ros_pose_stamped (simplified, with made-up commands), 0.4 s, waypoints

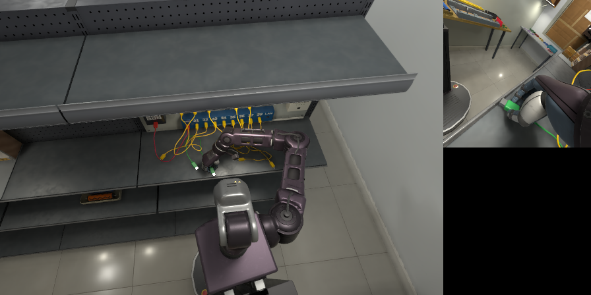R 409 -27 1078, -11 -2 -99, -16 99 0, 14, tips 13 26 104, 17 52 105, 3 52 105, -10 46 102, -23 48 92. Base. Camera -5 39 2001, 48 -13 -87, -28 -96 -1
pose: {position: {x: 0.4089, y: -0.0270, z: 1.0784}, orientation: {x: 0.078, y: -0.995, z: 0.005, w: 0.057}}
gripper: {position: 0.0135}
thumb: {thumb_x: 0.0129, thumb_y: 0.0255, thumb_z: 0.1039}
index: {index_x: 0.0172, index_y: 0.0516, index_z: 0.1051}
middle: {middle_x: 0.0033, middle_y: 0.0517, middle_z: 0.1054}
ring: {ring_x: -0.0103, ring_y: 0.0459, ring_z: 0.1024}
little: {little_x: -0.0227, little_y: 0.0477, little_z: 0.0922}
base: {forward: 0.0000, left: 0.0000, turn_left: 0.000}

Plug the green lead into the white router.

pose: {position: {x: 0.4053, y: -0.0274, z: 1.0793}, orientation: {x: 0.079, y: -0.996, z: 0.004, w: 0.046}}
gripper: {position: 0.0006}
thumb: {thumb_x: 0.0142, thumb_y: 0.0385, thumb_z: 0.1000}
index: {index_x: 0.0169, index_y: 0.0439, index_z: 0.1022}
middle: {middle_x: 0.0036, middle_y: 0.0467, middle_z: 0.1034}
ring: {ring_x: -0.0102, ring_y: 0.0453, ring_z: 0.1021}
